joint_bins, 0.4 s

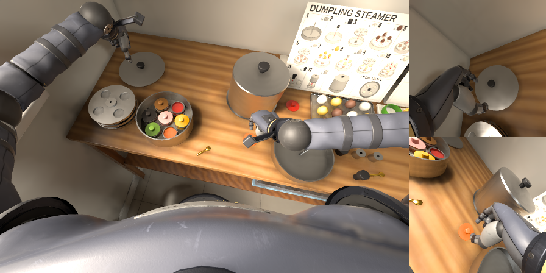R joints 62 60 -109 133 9 -64 87, 379 -185 930, 0 0 -100, 98 19 -1, 17, tips 14 24 124, 15 69 126, 7 43 74, -10 40 66, -21 39 60. L joints 62 37 -65 76 40 -65 50, 689 261 1013, 0 0 -100, -98 -18 0, 39, tips 15 -10 124, 15 -84 125, 6 -43 74, -10 -40 66, -21 -39 59. Torso joints 831. Base. Head -2 66. Camera 109 -3 1519, 41 -1 -91, -4 -100 0

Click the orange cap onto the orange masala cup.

126 127 128 126 125 129 129 44 128 128 128 128 128 128 128 128 128 128 128 128 128 128 128 128 128 128 128 128 128 128 103 128 128 128 128 128 128 128 128 128 128 128 128 128 128 128 128 128 128 128 128 128
